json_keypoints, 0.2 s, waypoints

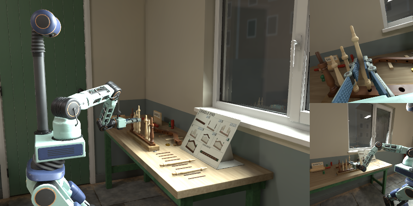R 574 524 156, 97 23 0, 23 -97 0, 16. Base. Camera -91 -1441 592, 38 92 -15, 93 -38 0
{"arm": {"points": [456.8, 496.4, 156.0, 569.5, 541.3, 156.2, 577.8, 505.9, 156.3]}, "base": [0.0, 0.0, 0.000]}

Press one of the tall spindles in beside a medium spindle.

{"arm": {"points": [456.8, 496.4, 146.4, 571.4, 533.4, 146.2, 575.9, 513.9, 146.3]}, "base": [0.0, 0.6, 0.000]}
